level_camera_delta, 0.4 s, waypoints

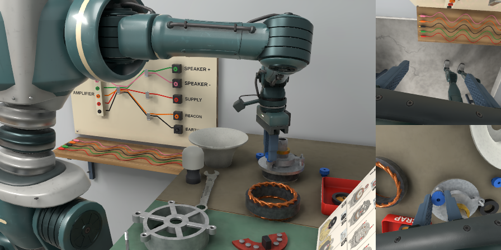R 210 397 962, 1 100 0, -15 0 99, 25. L -448 230 1414, 0 100 0, 86 0 -51, 110. Base. Camera 481, 0 31 95, 100 2 0

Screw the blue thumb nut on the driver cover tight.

R500500500501616500494 L500500500 B500500500
